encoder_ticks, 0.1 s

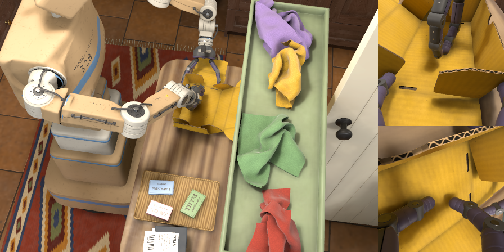R joints 82 5 -105 67 -38 0 85, 490 35 24, 22 51 -83, 33 77 55, 17, tips 0 -16 145, 0 18 146. L joints 67 13 -70 18 -70 42 90, 491 106 36, 4 -88 -47, -100 -5 0, 126, tips 0 76 145, 0 -68 147. Torso joints 466. Base. Camera 581 -975 1646, -6 48 -88, 99 15 1
2978,2100,849,2805,1618,2043,3015,17,0,-16,145,0,18,146,2805,2201,1251,2254,1251,2531,3067,126,0,76,145,0,-68,147,466,0,0,2048

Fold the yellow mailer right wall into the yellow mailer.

2967,2097,842,2793,1623,2045,3008,47,0,-45,150,0,18,146,2810,2210,1191,2277,1301,2578,3121,126,0,101,128,0,-101,130,465,0,0,2048
